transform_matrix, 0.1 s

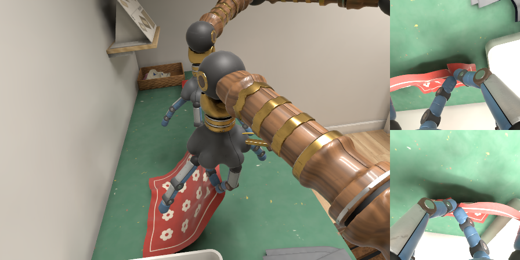R 685 -160 207, 6 13 -99, 41 90 14, 0, tips 0 -10 178, 141 0 160, -1 9 177, -140 0 160. L 679 77 206, 6 -13 -99, -46 88 -14, 0, tips 0 10 179, 139 0 161, 1 -8 177, -140 0 160. Base. Camera 718 533 644, 0 -85 -52, -99 7 -10
right matrix: -0.911 0.408 0.057 0.685 0.412 0.902 0.128 -0.160 0.000 0.140 -0.990 0.207; gripper: 0.000; thumb: 0.000 -0.010 0.178; index: 0.141 0.000 0.160; middle: -0.001 0.009 0.177; ring: -0.140 0.000 0.160
left matrix: -0.886 -0.459 0.065 0.679 -0.464 0.877 -0.126 0.077 0.001 -0.142 -0.990 0.206; gripper: 0.000; thumb: 0.000 0.010 0.179; index: 0.139 0.000 0.161; middle: 0.001 -0.008 0.177; ring: -0.140 0.000 0.160
base: 0.000 0.000 0.000

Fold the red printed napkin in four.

right matrix: -0.911 0.408 0.058 0.684 0.412 0.902 0.128 -0.160 0.000 0.140 -0.990 0.229; thumb: 0.000 -0.006 0.176; middle: 0.000 -0.001 0.171
left matrix: -0.886 -0.459 0.065 0.678 -0.464 0.877 -0.127 0.077 0.001 -0.143 -0.990 0.229; thumb: 0.000 0.006 0.176; index: 0.140 0.000 0.160; middle: 0.001 0.001 0.171
